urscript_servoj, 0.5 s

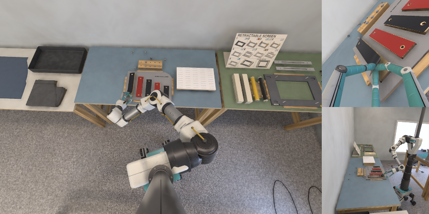R joints 68 -10 -126 73 28 -96 -60, 634 85 47, 76 -42 -50, -56 -2 -83, 0, tips 0 -4 199, 1 3 199, -6 4 199. Torso joints 496. Base. Camera 31 -19 1135, 34 -11 -93, -30 -95 0
servoj([1.1816, -0.1687, -2.1930, 1.2739, 0.4871, -1.6807, -1.0497])
rq_move(255)
set_thumb([0.000, -0.004, 0.199])
set_index([0.001, 0.003, 0.199])
set_middle([-0.006, 0.004, 0.199])
set_torso([0.496])
set_base([0.000, 0.000, 0.0000])

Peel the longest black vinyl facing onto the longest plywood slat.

servoj([1.1547, -0.1700, -2.1938, 1.2597, 0.4511, -1.6930, -1.0470])
rq_move(210)
set_thumb([0.000, 0.017, 0.190])
set_index([-0.023, -0.013, 0.185])
set_middle([0.019, -0.011, 0.186])
set_base([0.000, 0.000, 0.0001])
